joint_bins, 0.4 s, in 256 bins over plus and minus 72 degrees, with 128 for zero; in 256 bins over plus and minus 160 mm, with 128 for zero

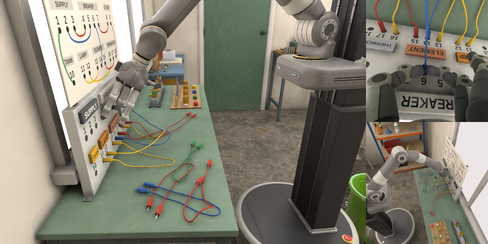R joints -13 44 -5 89 -16 17 -75, 809 96 180, 54 -2 -84, -3 100 -4, 5, tips 0 -19 159, 30 94 176, 0 9 164, -30 94 176. Torso joints 819. Camera 623 925 479, -5 -91 -41, -100 8 -4

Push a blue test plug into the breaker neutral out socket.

127 126 127 133 128 124 129 17 128 110 137 128 128 128 128 155 147 128 128 128 128
